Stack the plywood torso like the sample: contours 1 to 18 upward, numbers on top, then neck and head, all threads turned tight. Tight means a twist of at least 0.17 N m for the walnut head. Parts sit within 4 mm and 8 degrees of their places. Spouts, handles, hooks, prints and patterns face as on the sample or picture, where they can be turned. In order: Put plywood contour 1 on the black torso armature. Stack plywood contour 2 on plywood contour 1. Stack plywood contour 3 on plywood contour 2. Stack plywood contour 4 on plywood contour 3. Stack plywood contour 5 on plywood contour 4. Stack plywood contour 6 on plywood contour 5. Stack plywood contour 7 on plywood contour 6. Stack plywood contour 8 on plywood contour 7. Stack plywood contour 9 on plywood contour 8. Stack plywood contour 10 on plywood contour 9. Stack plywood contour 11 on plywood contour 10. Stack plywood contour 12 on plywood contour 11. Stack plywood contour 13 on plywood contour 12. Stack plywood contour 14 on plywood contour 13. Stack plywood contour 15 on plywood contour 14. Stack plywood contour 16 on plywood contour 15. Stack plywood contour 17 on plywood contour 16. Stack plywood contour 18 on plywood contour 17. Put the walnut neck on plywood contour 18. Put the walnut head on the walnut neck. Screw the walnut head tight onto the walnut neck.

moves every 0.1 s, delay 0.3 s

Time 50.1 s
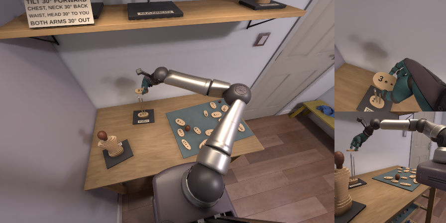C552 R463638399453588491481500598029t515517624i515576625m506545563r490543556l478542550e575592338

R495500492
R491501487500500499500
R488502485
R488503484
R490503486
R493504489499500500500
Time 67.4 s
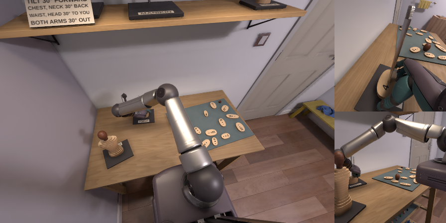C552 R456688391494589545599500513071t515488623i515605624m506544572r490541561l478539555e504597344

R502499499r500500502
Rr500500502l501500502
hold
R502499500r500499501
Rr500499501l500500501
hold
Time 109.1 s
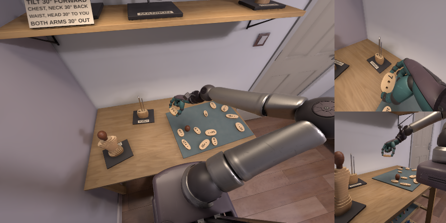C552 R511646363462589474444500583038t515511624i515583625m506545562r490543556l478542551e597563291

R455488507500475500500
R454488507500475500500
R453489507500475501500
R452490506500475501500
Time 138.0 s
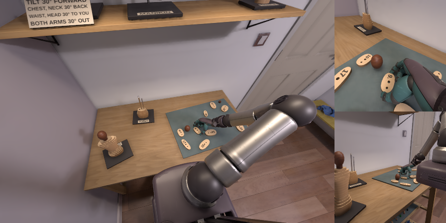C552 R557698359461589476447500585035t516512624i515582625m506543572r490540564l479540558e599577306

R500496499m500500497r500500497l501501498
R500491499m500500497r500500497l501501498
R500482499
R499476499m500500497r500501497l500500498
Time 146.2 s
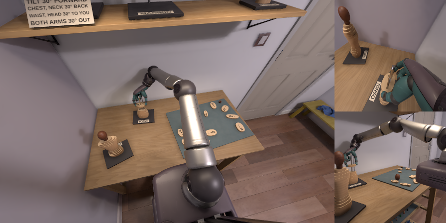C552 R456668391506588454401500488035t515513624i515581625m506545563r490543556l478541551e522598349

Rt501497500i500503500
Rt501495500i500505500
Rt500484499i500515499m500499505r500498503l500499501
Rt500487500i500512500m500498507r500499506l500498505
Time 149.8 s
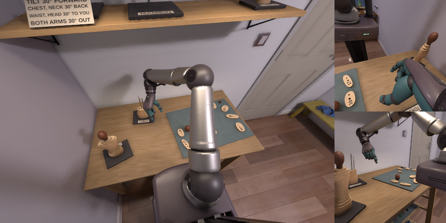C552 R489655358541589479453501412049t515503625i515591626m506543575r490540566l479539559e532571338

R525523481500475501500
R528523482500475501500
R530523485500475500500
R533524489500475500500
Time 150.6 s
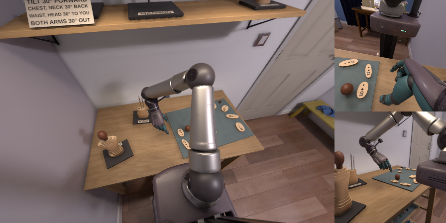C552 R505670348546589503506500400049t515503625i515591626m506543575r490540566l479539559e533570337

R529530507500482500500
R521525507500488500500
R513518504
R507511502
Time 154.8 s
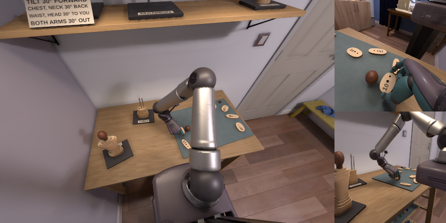C552 R526690353542589519542500409038t515511625i515583626m507545563r490542557l478541551e536576341

R492480506500523500500
R491481506500525500500
R491482506500526500500
R491483506500526500500
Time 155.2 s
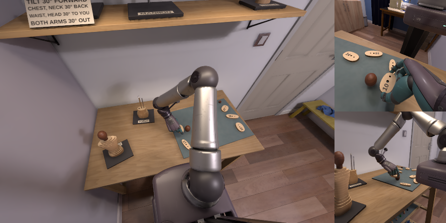C552 R524684355544589512526500403038t515511625i515583626m507545563r490542556l478542551e538574340

R491484506500526500500
R491485506500526500500
R492486506500526500500
R492486506500526500500
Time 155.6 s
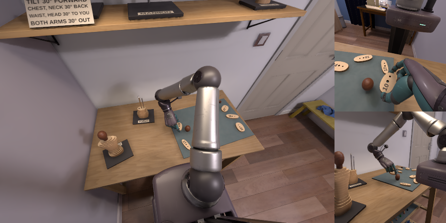C552 R521679356546589501501500400038t515511625i515583626m507545563r490542556l478542551e540574340

R492487506500526500500
R492487506500526500500
R492488506500526500500
R492488506500526500500
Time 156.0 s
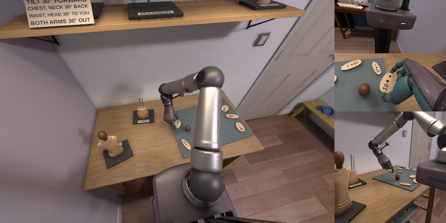C552 R518675358544589487473500404038t515511625i515583626m507545563r490542556l478542551e542574340

R492489506500525500500
R492489506501526500500
R493489506501526500500
R493489505500526501500
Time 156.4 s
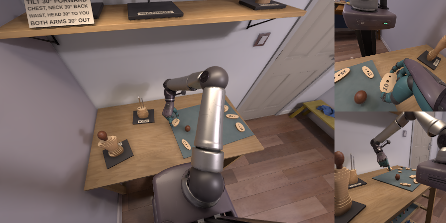C552 R515671359539589475446500416038t515511625i515583626m507545563r490542556l478542551e546574339

R493490505500526501500
R493490505500526501500
R493490505500526500500
R493489505500526500500
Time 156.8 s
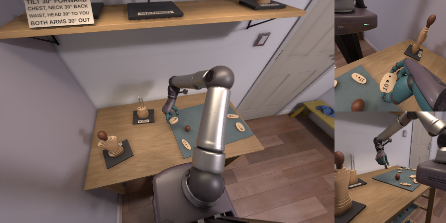C552 R513668361530589466425500434038t515511625i515583626m507545563r490542556l478542551e550572337

R493490504500526500500
R493490504500526500500
R494490504500526500500
R494490504500526500500
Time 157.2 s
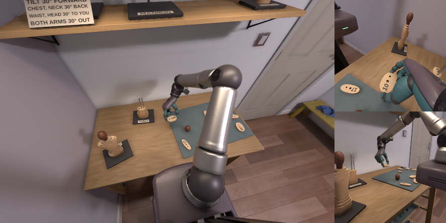C552 R510665362519589458409500458038t515511625i515583626m507545563r490542556l478542551e554570334

R494490504500526500500
R494491504500526500500
R494491504500526500500
R494491504501526500500
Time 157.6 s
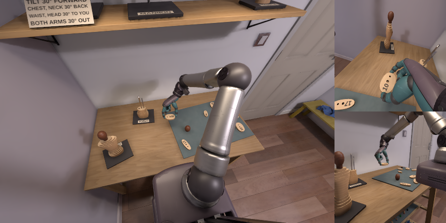C552 R507662364507589455401500486038t515511625i515583626m507545563r490542556l478542551e557565330

R493490503501526500500
R493490503501526501500
R493490503500526501500
R494491503500526500500
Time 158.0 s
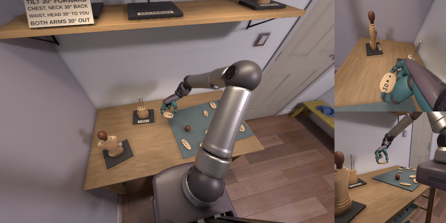C552 R504659366492589455402501518038t515511625i515583626m507545563r490542556l478542551e560559323

R494491503500526500500
R494491502500526500500
R494491502500526500500
R493490502500526500500
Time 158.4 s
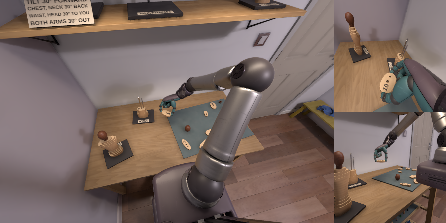C552 R501656367480589459411500545038t515511625i515583626m507545563r490542556l478542551e561553317

R493490503500526500500
R493491503501526500500
R493491502501526500500
R493491502500526500500
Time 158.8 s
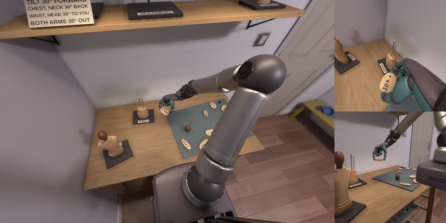C552 R498653369469589466427500569038t515511625i515583626m507545563r490542556l478542551e560548310

R493491501500526500500
R492491502500526500500
R492491501500526500500
R492491502500526500500
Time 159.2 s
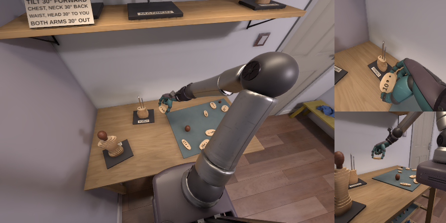C552 R496650370460589477450500586038t515511625i515583626m507545563r490542556l478542551e557543303

R492491502500526500500
R492491502500526500500
R491491501500526500500
R491491501500525500500
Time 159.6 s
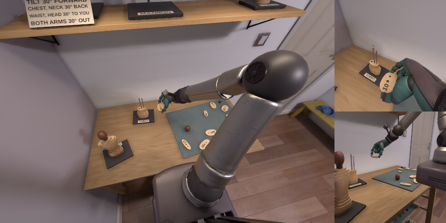C552 R493647372455589489476500597038t515511625i515583626m507545563r490542556l478542551e555540297

R491490502500526500500
R490490502500526500500
R490490502501526500500e489498503
R489491502501526500500e487499506
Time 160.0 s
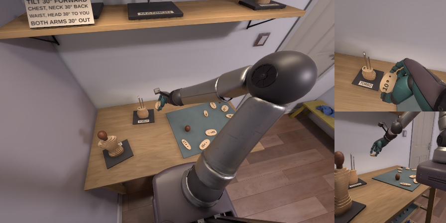C552 R489645373454589502505501600038t515511625i515583626m507545563r490542556l478542551e556539295

R489491503500526500500
R488492503500526500500
R487492503500526500500
R487492503500526500500
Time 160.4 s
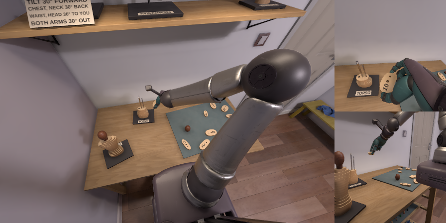C552 R487642375456589514530500595038t515511625i515583626m507545563r490542556l478542551e553539296

R487492504500526500500
R486493504500525500500
R485494504500525500500
R484495505500526500500
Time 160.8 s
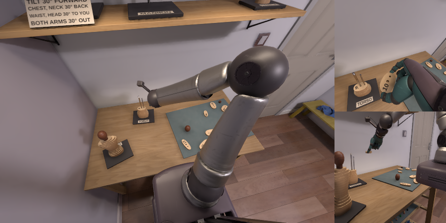C552 R482639377462589527559501581038t515511625i515583626m507545563r490542556l478542551e546540302

R483496505500526500500
R483497506500526499500
R482497507500526499500
R481499507500526500500
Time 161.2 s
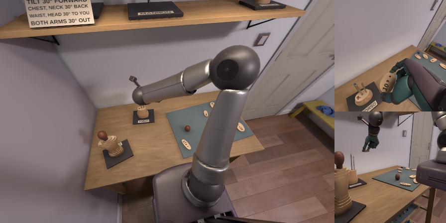C552 R478638379470589535577501564038t515511625i515583626m507545563r490542556l478542551e540543308

R481500508500524500500
R481501508501522500500
R483502508501516500500
R485502507
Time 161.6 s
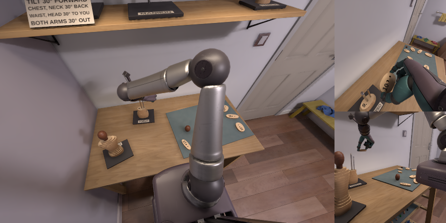C552 R472637382481589542592501539038t515511625i515583626m507545563r490542556l478542551e530549317

R490502504500504500500
hold
hold
hold
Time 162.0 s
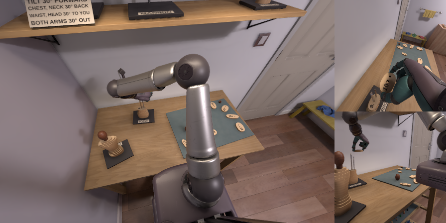C552 R467638384489589545597500523038t515511625i515583626m507545563r490542556l478542551e520556324

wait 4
R502498500
hold
hold
hold
R496499502
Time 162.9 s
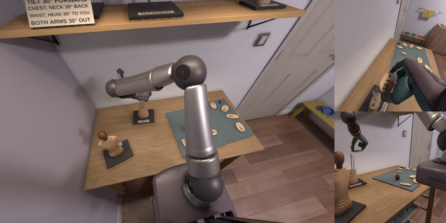C552 R466638385489589545597500523038t515511625i515583626m507545563r490542556l478542551e520556325

R491500504
R484501508
R481502510
R481503510
R483503509
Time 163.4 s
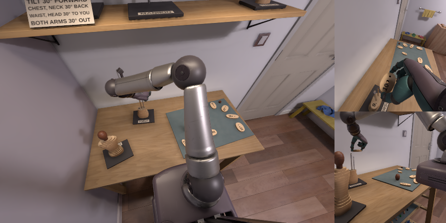C552 R465638386489589545597500523038t515511625i515583626m507545563r490542556l478542551e519557325

R488504506
R492504504500499501500
R497506502500499502500
R500506500499500503500
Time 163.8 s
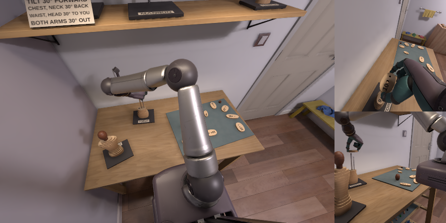C552 R459639389489589545597500523038t515511625i515583626m507545563r490542556l478542551e514561327

R502508500499500504500
R503508499499500504500
R503509499
R502509499
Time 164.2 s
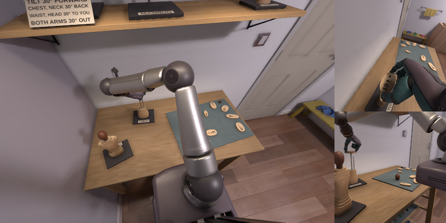C552 R457641390487589544597502523038t515511625i515583626m507545563r490542556l478542551e513563329

R501510499500500499500
R500511499501500496500
R500512499501500496500
R500514499501500496500
